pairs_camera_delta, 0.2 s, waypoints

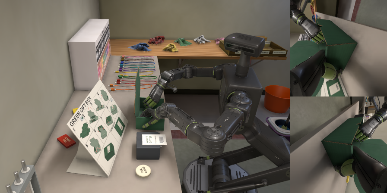R 13 57 1504, -69 57 46, -4 60 -80, 8, tips 16 37 124, 21 60 124, 4 61 124, -12 59 120, -27 63 109. L -6 161 1304, -70 64 31, -7 37 -93, 7, tips 16 -39 123, 21 -62 123, 4 -61 124, -13 -61 122, -28 -63 109. Base. Camera 804, 2 -87 -49

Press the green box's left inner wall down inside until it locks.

R: position x=-7 y=+13 z=-26 rotation rx=-0.4 ry=-3.6 rz=-1.8 grip=-8 thumb thumb_x=+0 thumb_y=+13 thumb_z=-5 index index_x=+0 index_y=-1 index_z=-1 middle middle_x=+0 middle_y=+0 middle_z=+0 ring ring_x=+0 ring_y=+0 ring_z=+0 little little_x=+0 little_y=+0 little_z=+0 | L: position x=+6 y=+12 z=-23 rotation rx=+0.6 ry=-2.7 rz=-1.3 grip=-7 thumb thumb_x=+0 thumb_y=-10 thumb_z=-4 index index_x=+0 index_y=+1 index_z=+0 middle middle_x=+0 middle_y=+0 middle_z=+0 ring ring_x=+0 ring_y=+0 ring_z=+0 little little_x=+0 little_y=+0 little_z=+0
